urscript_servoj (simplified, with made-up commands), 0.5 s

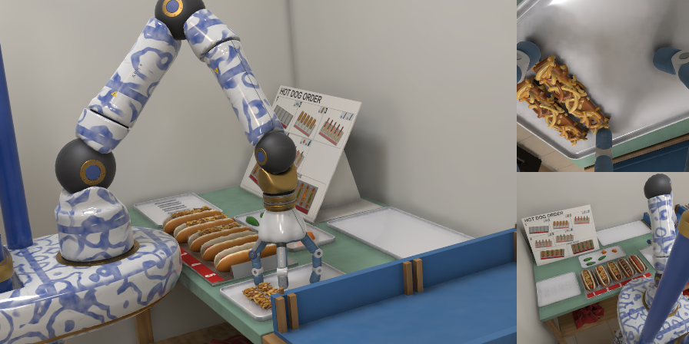R joints 1 34 -43 126 42 35 -13, 348 -224 19, 0 -1 -100, 47 -89 0, 107, tips 0 -65 147, 47 27 147, -55 33 147. Torso joints 547. Base. Camera -301 -1544 609, 41 88 -24, 89 -44 -9
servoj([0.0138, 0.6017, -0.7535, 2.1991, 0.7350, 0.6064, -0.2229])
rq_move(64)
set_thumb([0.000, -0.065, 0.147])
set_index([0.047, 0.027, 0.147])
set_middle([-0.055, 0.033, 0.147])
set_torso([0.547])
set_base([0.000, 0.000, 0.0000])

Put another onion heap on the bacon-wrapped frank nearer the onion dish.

servoj([0.0136, 0.6101, -0.7511, 2.1845, 0.7349, 0.6129, -0.2146])
rq_move(92)
set_thumb([0.000, -0.058, 0.147])
set_index([0.046, 0.027, 0.148])
set_middle([-0.049, 0.023, 0.148])
